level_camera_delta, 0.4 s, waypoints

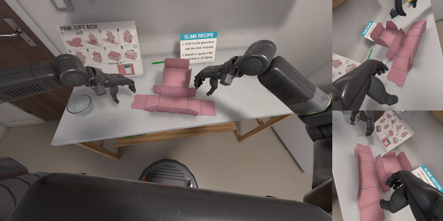R 167 379 350, 1 100 0, -68 0 73, 45, tips 15 17 124, 21 77 125, 4 77 125, -13 78 122, -27 79 110. L -197 409 342, 0 100 1, -68 1 -73, 78, tips 15 0 124, 21 -93 126, 4 -93 125, -12 -93 121, -27 -95 107. Base. Head 6 54. Camera 1325, 0 85 53, 100 1 0

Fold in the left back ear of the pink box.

R502502503500500500499t500500500m500500501r500500500l500500500 L502502503500500500499t500499500i500500500m501500501r500500500l500500500 B477516495
